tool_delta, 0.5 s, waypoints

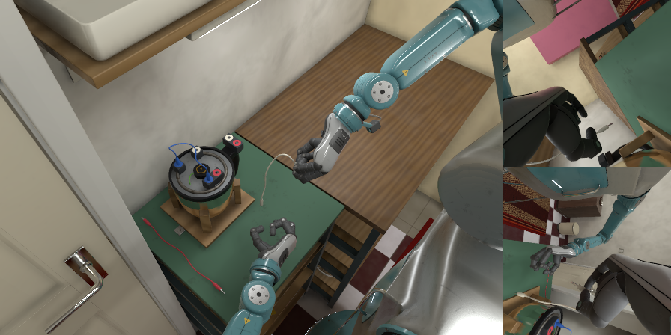R 87 610 452, -70 70 16, -22 0 -98, 0, tips 18 36 106, 19 54 108, 7 45 61. L 39 786 416, -36 24 90, -93 0 -37, 14, tips 17 -27 106, 17 -67 108, 7 -44 74. Base. Camera 911, 0 80 59, 100 0 0

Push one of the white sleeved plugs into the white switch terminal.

R500500500500500500501t501511495i503487490m500500501 L500500500500500500499t500500500i500500500m500500500 B500500500
